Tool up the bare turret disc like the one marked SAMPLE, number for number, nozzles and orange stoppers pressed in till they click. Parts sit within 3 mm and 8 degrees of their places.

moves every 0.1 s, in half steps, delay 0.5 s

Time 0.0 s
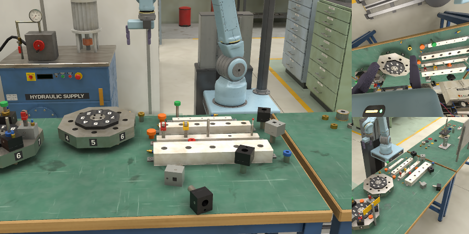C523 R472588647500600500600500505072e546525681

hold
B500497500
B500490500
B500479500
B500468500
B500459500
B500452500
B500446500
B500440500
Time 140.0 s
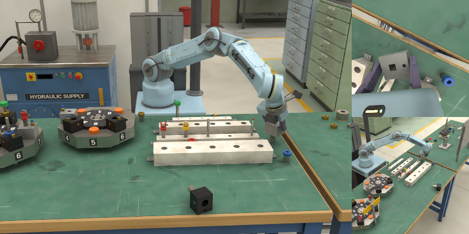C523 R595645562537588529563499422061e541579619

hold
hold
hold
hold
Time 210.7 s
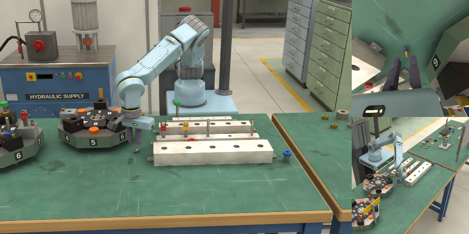C523 R463651549499600501410498544021e516568603

hold
R502524498
R504546498498498500500
R502546498498496500500
R500528500
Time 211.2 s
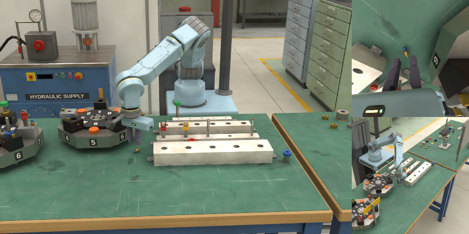C523 R463651549499600501412498548021e516568603

R504518498
R507510495
R506502497
R502500498
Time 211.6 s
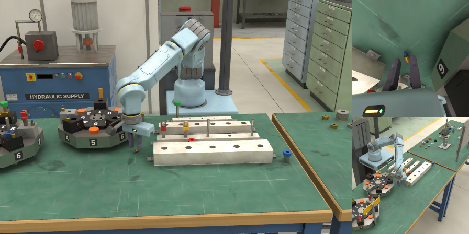C523 R463658549499600500412499547021e516571601

hold
R500500500500500500479
hold
hold
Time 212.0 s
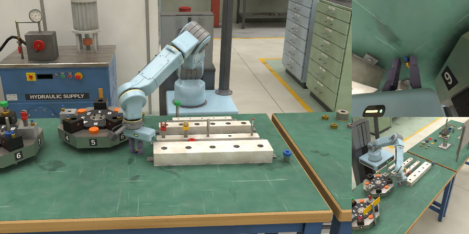C523 R464661548499600500412499547021e516572600

hold
hold
hold
hold
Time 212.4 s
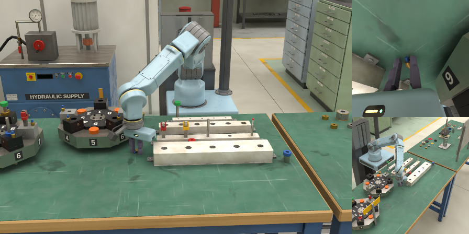C523 R464661548499600500412499547012e516572600

hold
R500482502
R498462504498498498500
R493442509492496497500
R488428519488492495500
R483410528481488492500
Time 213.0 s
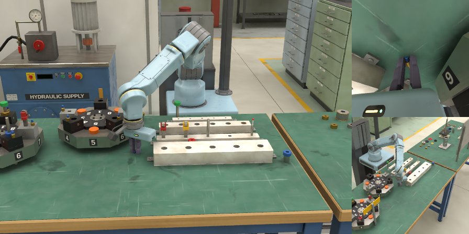C523 R464661548499600500412499547011e516572600

R478400536475486491500
R473400543471484491500e461412588
R471408547465482490500
R464442555459478490500
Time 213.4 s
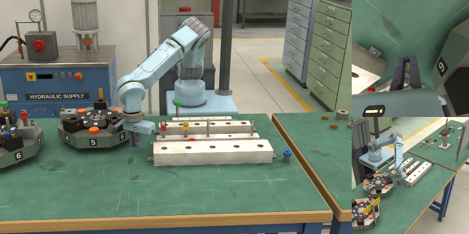C523 R463653549500600497411501545011e516567603

R462478558455476491500
R460494560452476493500
R462496560452478497500
R464496559452480499500
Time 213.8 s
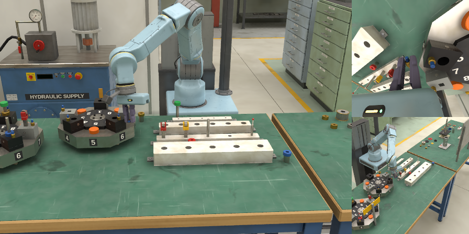C523 R458630558508597476406516532011e507545625

R464496559452480499500
R462496560452482501500
R461496562449484503500
R461494564447484503500
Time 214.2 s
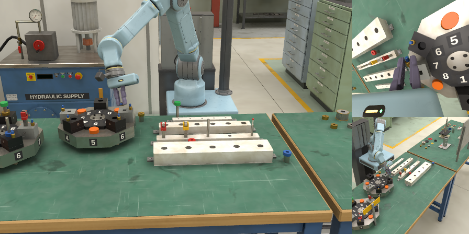C523 R450624571520583448404528507011e493537641

R457492566445486504500
R455492570443490508500
R454494572443492508500
R459496566447494507500
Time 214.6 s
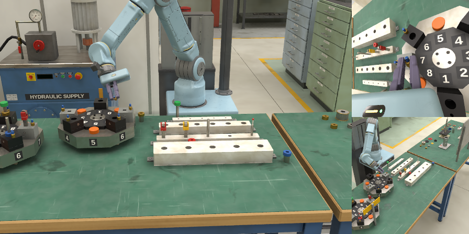C523 R442623584529559424405526484011e479537650

R466504555455496505500
R480518534471496505500
R490528517486498503500
R497526506
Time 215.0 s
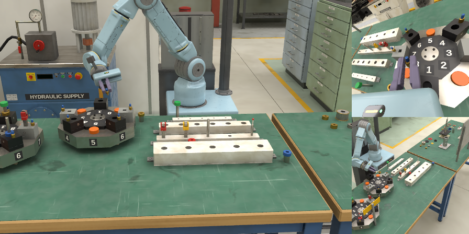C523 R432621599534525409406512468011e460544660

R498520502
hold
hold
hold
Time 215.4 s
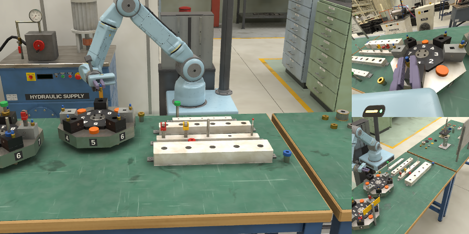C523 R426622609536501407407499464011e449551668

hold
hold
hold
hold
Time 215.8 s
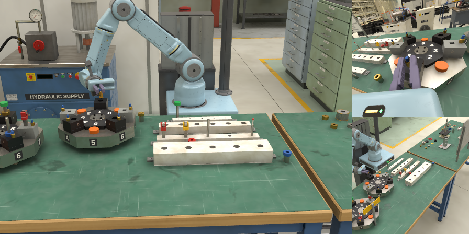C523 R426627610536499407407498464011e445555669

R502504502
R502508502500500498500
R500510502
R500510500
R500510500
R500510500
hold
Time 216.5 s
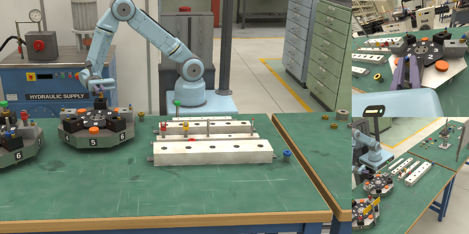C523 R426627610536499407407499464011e445555669

R500504500
hold
hold
hold
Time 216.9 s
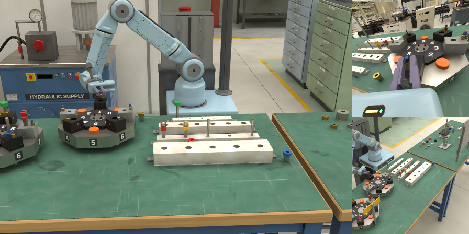C523 R426629610536499407407499464011e444556668

R500508500
R500512500
R500514500
R500514500502500500500
R500514500
R500512500
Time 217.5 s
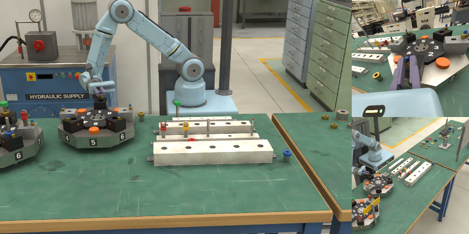C523 R426630610536498407407499464011e443557668

R500514500
R500518500
R500518500
R500498500502500500500
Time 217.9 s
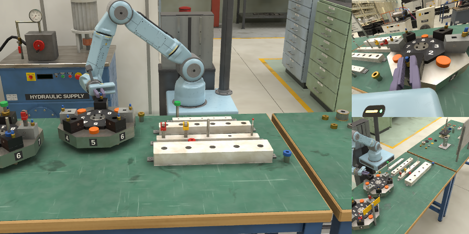C523 R426631610536498407407499464011e442558668

hold
hold
hold
hold
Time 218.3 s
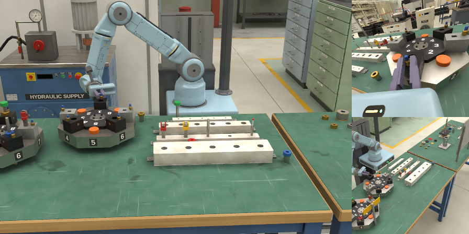C523 R426632610536497407407499464011e441559668

hold
R500494502500500500500
hold
hold
hold
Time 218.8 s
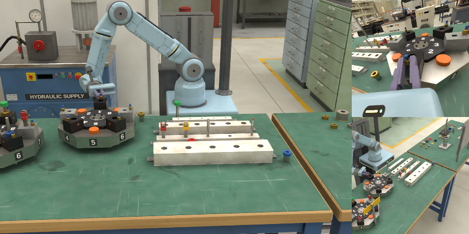C523 R426632610536499407407499465011e442559668

R502500502
R502504502500500500510
hold
hold
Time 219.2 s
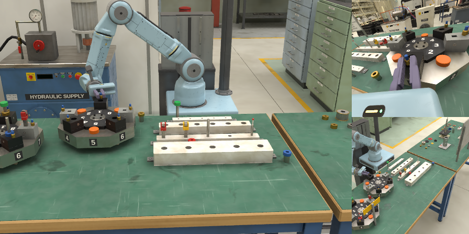C523 R426632610535499407407499465011e442558668

hold
hold
hold
R498502500
R496498498
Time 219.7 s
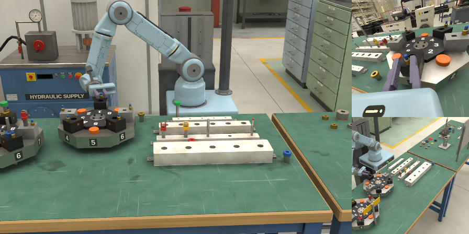C523 R426632610535499406406499465021e442558668

R496482498
R502462496
R515448490506500503500
R530444479516500504513
R561464458532500505500
R584494442544500507500
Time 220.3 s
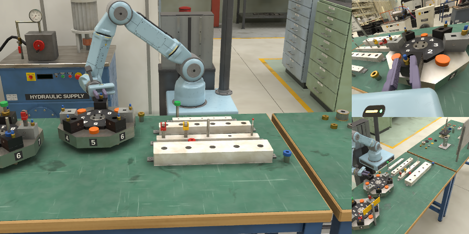C523 R425632610535499406406499465021e442559668

R593508435548502507500
R593508437551504509500
R593508439551504509500
R591508441549504509500
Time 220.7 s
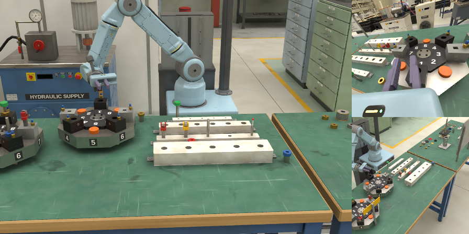C523 R432621605536512407407502464027e458545663

R586512443547506511500
R582516446545506511500
R573518451541506508500
R569520455537506510500
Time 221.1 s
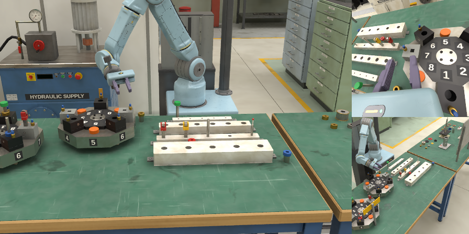C523 R453622591532547418406509468034e483534655

R569520457535506510500
R567522457535508510500
R565522458535508510500
R567522457537508510500
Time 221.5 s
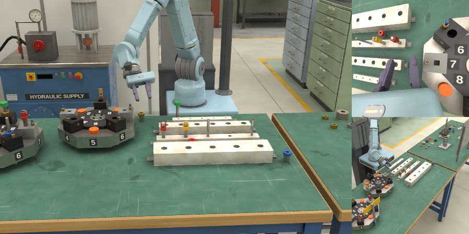C523 R471626579525574438404511475034e499530653

R573522453539508510500
R573524453539508512500
R569532457537508514500
R560538462531508511500
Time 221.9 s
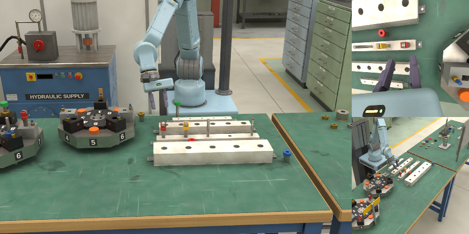C523 R484630570517588456402509481034e508531647

R543536472521506508500
R530530481516504506500
R519520488510502503500
R513514491506500503500
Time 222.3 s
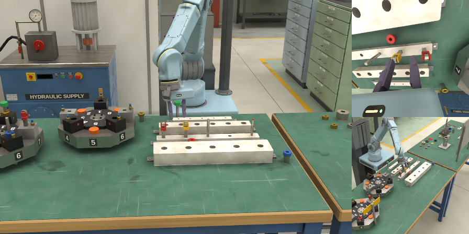C523 R500635560507598482401505489034e523538633

hold
hold
R500500500
hold
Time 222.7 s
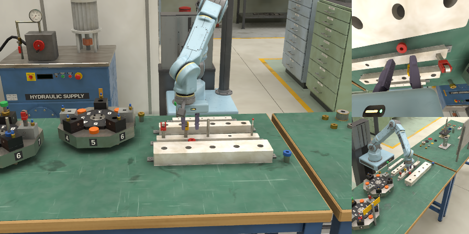C523 R509643554500600499400500493034e535549621

hold
hold
R498524500500502500500
R498548500
R498548498
